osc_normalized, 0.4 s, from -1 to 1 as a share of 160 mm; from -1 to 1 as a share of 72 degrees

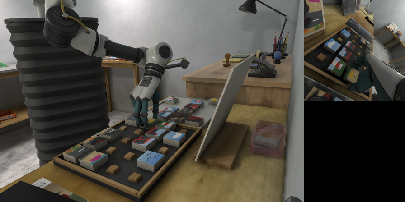R 164 -520 35, 1 0 -100, -87 -49 -1, 47, tips 15 15 124, 24 76 126, 7 77 125, -10 43 56, -22 42 51. Base. Camera -110 -1094 292, 43 86 -29, 89 -46 -5

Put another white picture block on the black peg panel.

[0.042, 0.008, 0.129, 0.001, 0.000, 0.024, -0.07, -0.001, 0.006, 0.000, -0.006, 0.003, 0.000, 0.000, -0.003, 0.000, 0.001, -0.020, 0.036, 0.002, -0.009, 0.028, 0.000, 0.000, 0.000]
